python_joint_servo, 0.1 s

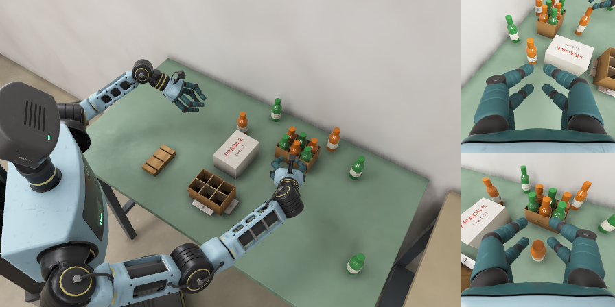R joints 57 -2 -28 44 -111 56 -146, 681 65 143, 36 79 -50, 91 -42 0, 31, tips 19 -23 131, 19 24 132, -19 23 131, -19 -23 131. L joints -21 39 37 122 -105 67 -119, 464 392 165, 74 -34 -57, -42 -91 0, 14, tips 19 15 131, 19 -15 131, -19 -15 131, -19 15 131. Torso joints 742. Base. Camera 342 -533 1141, 14 57 -81, 96 -27 -2
right.servo_j([0.990, -0.043, -0.491, 0.771, -1.945, 0.985, -2.550])
right.gripper.move(0.031)
right.move_thumb(0.019, -0.023, 0.131)
right.move_index(0.019, 0.024, 0.132)
right.move_middle(-0.019, 0.023, 0.131)
right.move_ring(-0.019, -0.023, 0.131)
left.servo_j([-0.365, 0.683, 0.653, 2.125, -1.824, 1.174, -2.070])
left.gripper.move(0.014)
left.move_thumb(0.019, 0.015, 0.131)
left.move_index(0.019, -0.015, 0.131)
left.move_middle(-0.019, -0.015, 0.131)
left.move_ring(-0.019, 0.015, 0.131)
torso.move(0.742)
base.move(0.000, 0.000, 0.000)

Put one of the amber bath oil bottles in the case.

right.servo_j([0.987, -0.039, -0.491, 0.779, -1.945, 0.987, -2.548])
right.move_thumb(0.019, -0.024, 0.131)
right.move_index(0.019, 0.024, 0.131)
left.servo_j([-0.365, 0.683, 0.651, 2.127, -1.826, 1.173, -2.067])
left.gripper.move(0.013)
